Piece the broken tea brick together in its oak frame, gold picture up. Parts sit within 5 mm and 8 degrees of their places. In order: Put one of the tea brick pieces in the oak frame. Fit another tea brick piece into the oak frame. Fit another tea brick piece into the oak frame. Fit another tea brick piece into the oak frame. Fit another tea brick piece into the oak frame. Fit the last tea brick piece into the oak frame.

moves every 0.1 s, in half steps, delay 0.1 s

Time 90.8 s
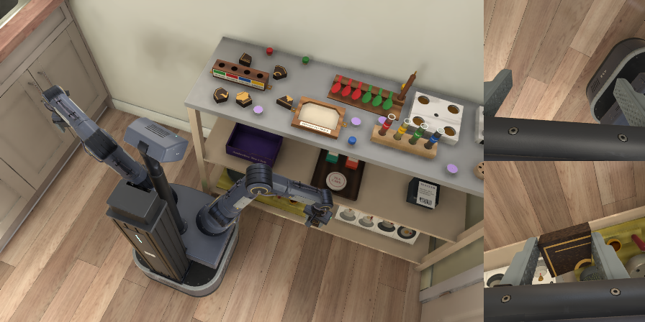C559 R579877399500600499416501555055e514777399 L315827487500600500600500502110e371772432

R500454500e500456500 L499456498e500456500
R500456500e500456500 L500456500e500456500
R498456501e500456500 L500456500e500456500
R497458499e501456502 L500458500e500456500
R500458500e501458502 L499458498e500458500
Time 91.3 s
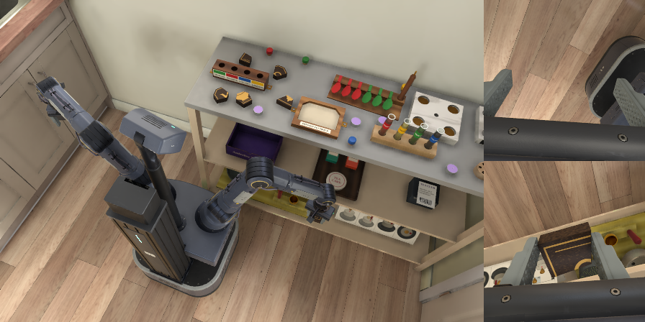C559 R579866399500600499416501555055e514765399 L315815487500600500600500502110e371760432

R500456500e501458502 L500458500e500458500
R500458500e500460500 L500460500e500458500
R500456500e499458498 L500458500e500458500
R500456500e500456500 L499456498e500456500
R500456500e499456498 L499456498e500458500
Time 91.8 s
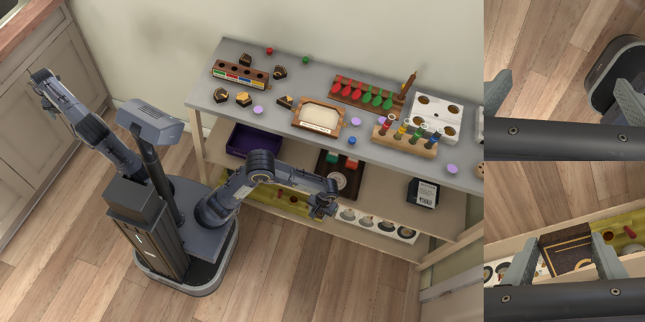C559 R579854399501600499416501555055e514754399 L315804487500600500600500502110e371749432

R500456500e499456498 L500456500e500458500
R499456498e500458500 L500458500e500458500
R499456498e501456502 L500458500e500456500
R500456500e500456500 L497456499e500456500
R500456500e500456500 L497456499e500456500
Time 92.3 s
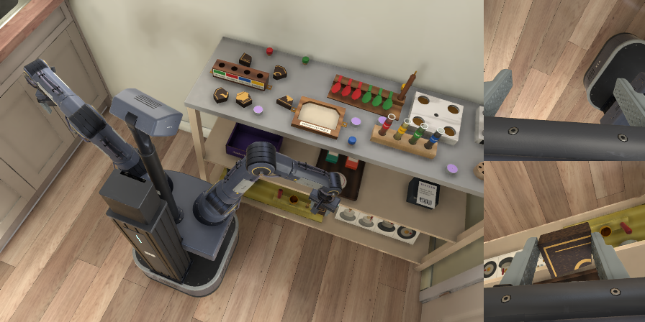C559 R579843399500600499416501555055e514743399 L315793487500600500600500502110e371738432

R499456498e500456500 L500458500e500456500
R497456499e500458500 L500458500e500458500
R500456500e500458500 L500456500e500458500
R500458500e501458502 L499458498e500458500
R500458500e500458500 L499458498e500458500
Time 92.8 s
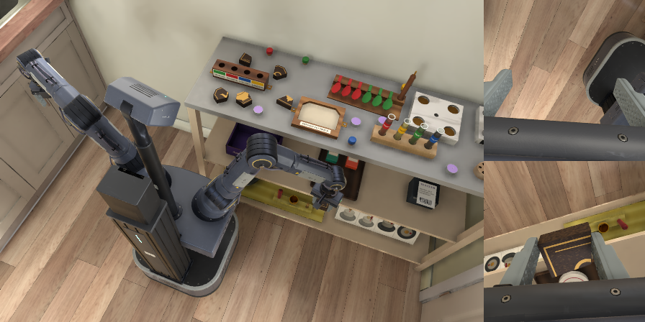C559 R579832399500600499416501555055e514731399 L315781487500600500600500502110e371726432

R500454500e499458498 L499456498e500458500
R500456500e500458500 L500458500e500458500
R500458500e500458500 L500460500e500458500
R498458501e500458500 L498458501e500458500
R499458498e500458500 L497460499e500458500
